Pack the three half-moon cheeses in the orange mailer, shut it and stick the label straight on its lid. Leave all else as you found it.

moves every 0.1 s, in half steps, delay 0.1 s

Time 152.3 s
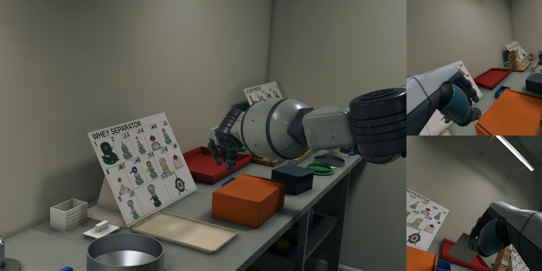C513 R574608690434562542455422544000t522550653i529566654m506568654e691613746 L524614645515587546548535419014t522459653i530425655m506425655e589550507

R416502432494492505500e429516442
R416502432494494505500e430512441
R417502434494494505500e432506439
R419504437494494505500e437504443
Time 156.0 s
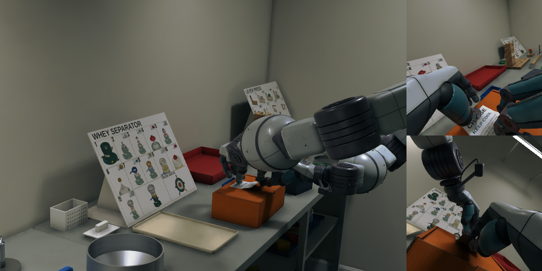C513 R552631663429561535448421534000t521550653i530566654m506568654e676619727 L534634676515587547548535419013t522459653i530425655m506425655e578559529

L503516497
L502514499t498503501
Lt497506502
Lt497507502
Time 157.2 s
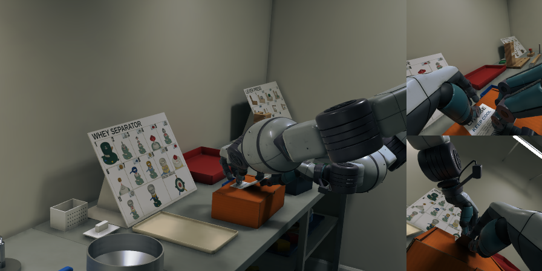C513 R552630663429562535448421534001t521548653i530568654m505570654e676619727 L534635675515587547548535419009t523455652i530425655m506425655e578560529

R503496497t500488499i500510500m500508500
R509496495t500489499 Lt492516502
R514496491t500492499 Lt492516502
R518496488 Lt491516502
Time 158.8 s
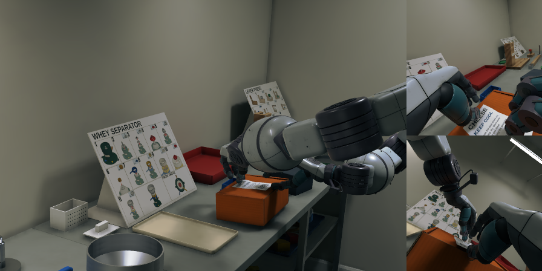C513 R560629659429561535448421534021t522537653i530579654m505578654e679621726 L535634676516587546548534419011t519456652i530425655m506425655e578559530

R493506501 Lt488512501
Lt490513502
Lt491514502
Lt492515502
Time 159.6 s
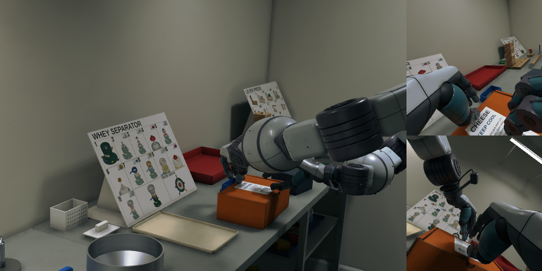C513 R559630659429561535448421534021t522537653i530579654m505578654e679621726 L535634675515587547548535419013t519458653i530425655m506425655e578559529

R503504497e498496504 L500522500
R521508493503498500500 L500516500t494515502
R543514486 L498508501
R564520481506496501500 L500502500t494515502
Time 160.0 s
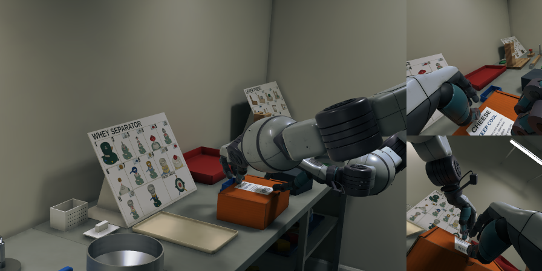C513 R563631658429561535448421532021t522537653i530579654m505578654e681622727 L534634676515587547548535419015t520460653i530425655m506425655e578559530

R575528477508496501500e539512507 L503500497
R569540480508496501500e536510506 L505504493t496512501
R548558483e532512497 L506510492t498509501
R519574495504500499500e522512492 L506516495t500506501
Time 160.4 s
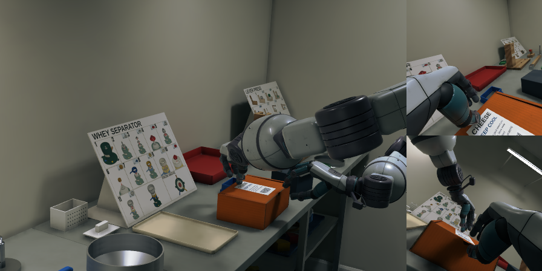C513 R577639654427559536448419527021t522537653i530579654m505578654e689624728 L535633675515587547548535419020t517465654i530425655m506425655e578558529

R494572505502500499500e508506491 L511518494t500505501
R476550512 L522518489t501505501
R470522514 L537518482t502505501
L547516479t503507502e501474479
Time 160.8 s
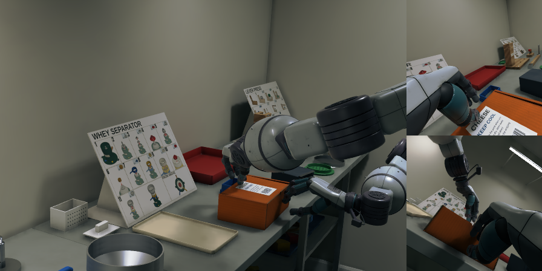C513 R574648655427558536448419526020t522537653i530579654m506577653e689625726 L538634673515587547548535419014t518459653i530425655m506425655e579557526

L549514478t503508502
R497504503m500503501 L547512479t503509502
L547512479t502510502e505476481
L549512478e525518467
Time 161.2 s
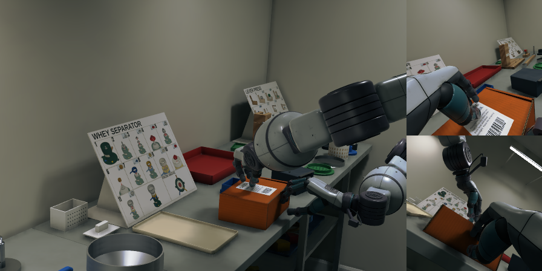C513 R573649656427558536448419526020t522537653i530579654m506577654e689625726 L547634669515587547548535420013t522459653i530425655m506425655e578549523

Rm500503501 L551512476t501509501
Rm500504502 L548512473
L545512476t500509501
L540510480
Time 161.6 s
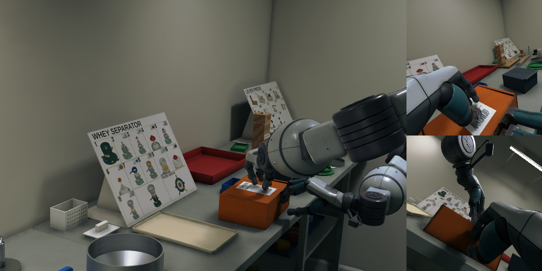C513 R574649656427558536448419526021t522537653i530579654m506578654e689625726 L556635664515587547548535420015t523460653i530425655m506425655e586557514

Rm501503501 L534510485t498508502
Lt498507502
R496502501 L506510495
Rm500504501
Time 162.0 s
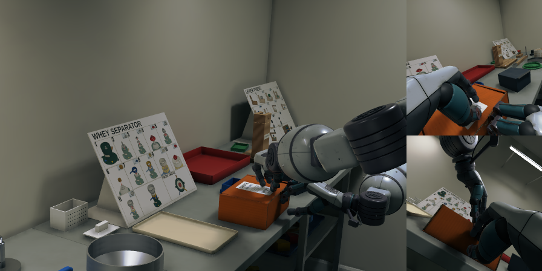C513 R574649656427558536448419526021t522537653i530579654m506578654e689625726 L560635662515587547548535420014t522460653i530425655m506425655e589559511

Lt498507501
R497502500t500499500i500502500m500506501 Li500499500
R512496498t500495500i500505500m500510501 L500496500t498512501i500495500m500496500
R533488496t500492500i500508500m500514501 L498478501t498517501i500492500m500493500
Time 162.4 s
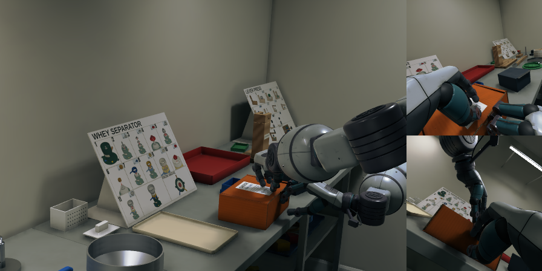C513 R574649656428559536448419527025t522536653i530581654m506582655e689625726 L560634662515587547548535419017t522462653i530424655m506424655e589559511

R555468507496498495500t500489500i500510500m500514500e531494529 L495452497499498498500t498519501i500490500m500490500
R567448522488498492500t500489500i500511500e541486547 L490430488499496498500t500509500i500489500m500489500
R563426542481498487500t500491500i500509500e544474562 L481428464499492498500t501504499i500489500m500489500
R550418557475498482500e543466571 L473442442497486497500t501502499i500490500m500490500
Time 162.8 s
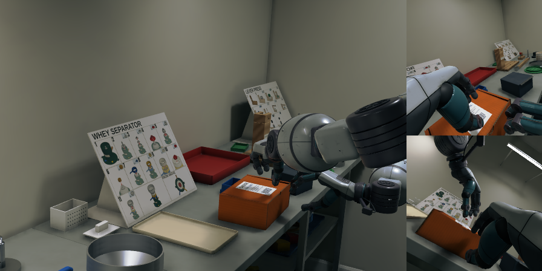C513 R586639660430565531443424532051t521523653i530593654m506596655e697622735 L558622659514587547551534421047t520478654i530410655m506411655e590553506

R539414566473498480500e538460575 L465456423496482495500
R535416564473498480500e534456573 L463460417498480494500
R529430554478498482500 L464462418498482494500
R520446540483500488500 L467462426496482495500
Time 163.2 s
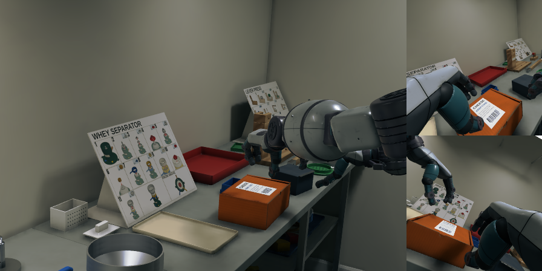C513 R593624671439577518434438542055t521521653i530595654m506596655e703616747 L551614645512588547561531427054t521480653i530404655m506404655e596547497

R513472523491500492500 L474472441496486495500
L480480457497490497500
L485488476
L492496491500498500500
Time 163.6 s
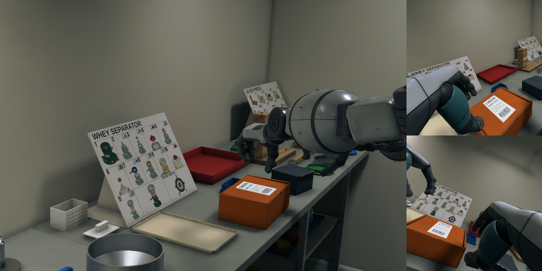C513 R596619674443581513431444545055t521521653i530595654m506596655e705611753 L546609634510588546568528432055t521480653i530404655m506404655e603541489

L499500498
hold
hold
hold
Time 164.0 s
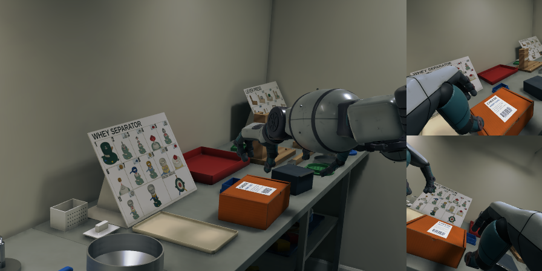C513 R596619675443581513431444545055t521521653i530595654m506596655e705611753 L546608633509588546568528432055t521480653i530404655m506404655e604540488

hold
R503500500
L500502500
R503500500
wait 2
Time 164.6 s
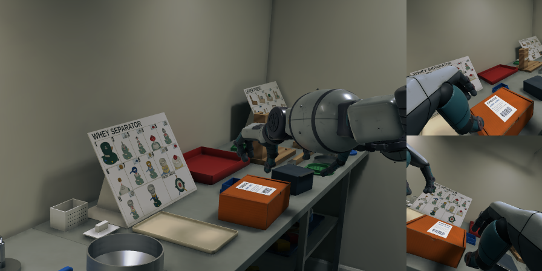C513 R596619675443581513431444545055t521521653i530595654m506596655e706611753 L546608633509588546568528432055t521480653i530404655m506404655e604540488

hold
hold
hold
hold
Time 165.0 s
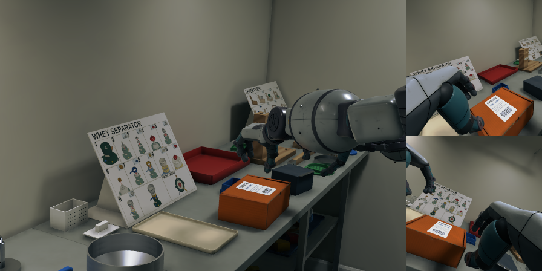C513 R596619674443581513431444545055t521521653i530595654m506596655e706611753 L546608633509588546568528432055t521480653i530404655m506404655e604540488

hold
hold
hold
hold
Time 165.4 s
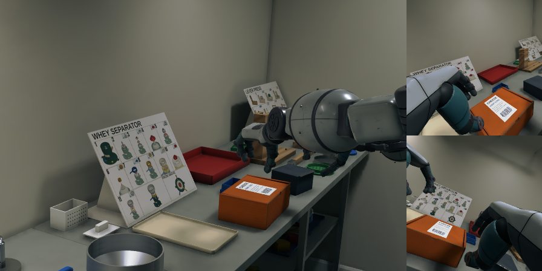C513 R596619675443581513431444545055t521521653i530595654m506596655e706611753 L546608633509588546568528432055t521480653i530404655m506404655e604540488

done
